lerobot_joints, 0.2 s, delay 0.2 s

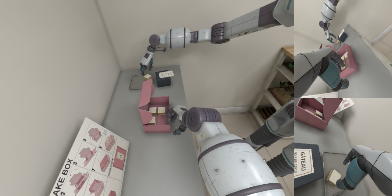R joints 45 49 -27 65 81 -61 -67, 764 -533 893, 19 -13 -97, 59 80 0, 41, tips 21 16 153, 21 100 154, 9 55 93. L joints 62 51 -79 126 37 -47 -1, 536 38 949, 42 4 -91, -23 97 -6, 50, tips 22 -23 153, 30 -93 154, 6 -93 154. Torso joints 561. Base. Camera 515 432 1549, 21 -69 -69, -98 -13 -17
{"right_j1.pos": 45.1, "right_j2.pos": 48.8, "right_j3.pos": -27.0, "right_j4.pos": 65.4, "right_j5.pos": 81.0, "right_j6.pos": -61.3, "right_j7.pos": -67.2, "right_grip.pos": 34, "right_thumb_x.pos": 21.4, "right_thumb_y.pos": 16.1, "right_thumb_z.pos": 153.0, "right_index_x.pos": 21.2, "right_index_y.pos": 100.0, "right_index_z.pos": 154.2, "right_middle_x.pos": 8.6, "right_middle_y.pos": 54.7, "right_middle_z.pos": 92.9, "left_j1.pos": 61.6, "left_j2.pos": 50.6, "left_j3.pos": -79.0, "left_j4.pos": 125.8, "left_j5.pos": 37.2, "left_j6.pos": -47.2, "left_j7.pos": -1.1, "left_grip.pos": 42, "left_thumb_x.pos": 21.5, "left_thumb_y.pos": -22.8, "left_thumb_z.pos": 152.8, "left_index_x.pos": 29.7, "left_index_y.pos": -92.9, "left_index_z.pos": 154.3, "left_middle_x.pos": 5.9, "left_middle_y.pos": -93.2, "left_middle_z.pos": 154.3, "t1.pos": 561.2, "forward.pos": 0.0, "left.pos": 0.0, "turn_left.pos": 0.0}

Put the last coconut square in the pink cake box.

{"right_j1.pos": 44.9, "right_j2.pos": 48.9, "right_j3.pos": -27.1, "right_j4.pos": 64.8, "right_j5.pos": 80.1, "right_j6.pos": -60.4, "right_j7.pos": -66.7, "right_grip.pos": 35, "right_thumb_x.pos": 21.3, "right_thumb_y.pos": 15.2, "right_thumb_z.pos": 153.0, "right_index_x.pos": 21.2, "right_index_y.pos": 100.2, "right_index_z.pos": 154.2, "right_middle_x.pos": 8.6, "right_middle_y.pos": 54.8, "right_middle_z.pos": 93.1, "left_j1.pos": 61.6, "left_j2.pos": 50.6, "left_j3.pos": -79.0, "left_j4.pos": 125.8, "left_j5.pos": 37.2, "left_j6.pos": -47.3, "left_j7.pos": -1.1, "left_grip.pos": 42, "left_thumb_x.pos": 21.7, "left_thumb_y.pos": -22.6, "left_thumb_z.pos": 152.6, "left_index_x.pos": 29.7, "left_index_y.pos": -93.0, "left_index_z.pos": 154.3, "left_middle_x.pos": 6.0, "left_middle_y.pos": -93.1, "left_middle_z.pos": 154.4, "t1.pos": 561.2, "forward.pos": 0.0, "left.pos": 0.0, "turn_left.pos": 0.0}
